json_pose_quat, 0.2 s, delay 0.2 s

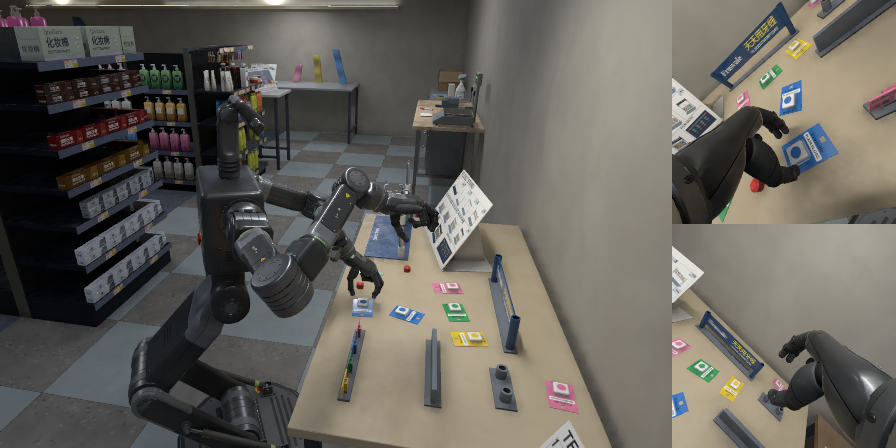R 427 -381 351, 42 -7 -90, 89 -16 43, 53, tips 15 13 125, 24 81 126, 7 81 125, -10 40 66, -21 39 59. L 380 -156 48, 0 0 -100, -91 41 0, 52, tips 15 -13 124, 24 -81 125, 6 -81 126, -10 -40 66, -21 -39 59. Base. Camera -104 -1309 827, 29 87 -40, 95 -32 1
{"right": {"position": [0.427, -0.381, 0.351], "rotation": [0.165, 0.750, 0.625, 0.143], "gripper": 0.053, "thumb": [0.015, 0.013, 0.125], "index": [0.024, 0.081, 0.126], "middle": [0.007, 0.081, 0.125], "ring": [-0.010, 0.040, 0.066], "little": [-0.021, 0.039, 0.059]}, "left": {"position": [0.380, -0.156, 0.048], "rotation": [0.000, 0.543, -0.839, 0.001], "gripper": 0.052, "thumb": [0.015, -0.013, 0.124], "index": [0.024, -0.081, 0.125], "middle": [0.006, -0.081, 0.126], "ring": [-0.010, -0.040, 0.066], "little": [-0.021, -0.039, 0.059]}, "base": [0.000, 0.000, 0.000]}

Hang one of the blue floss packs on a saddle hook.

{"right": {"index": [0.024, 0.080, 0.126]}, "left": {"position": [0.381, -0.156, 0.020], "rotation": [0.000, 0.543, -0.840, 0.002], "index": [0.024, -0.080, 0.125], "middle": [0.006, -0.081, 0.125], "ring": [-0.010, -0.041, 0.066]}}
